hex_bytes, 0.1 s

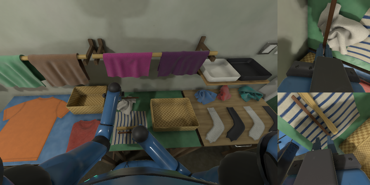R 3 723 227, -2 95 30, 47 -26 84, 25. L -153 704 503, -2 94 35, 4 35 -94, 10. Base. Head -3 52. Camera 1565, 0 78 62, 100 0 0

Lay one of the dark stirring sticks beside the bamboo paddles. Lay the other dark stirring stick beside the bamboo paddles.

7C48047F97E58248C2BBE8038517EA800800800FF4800800800800800
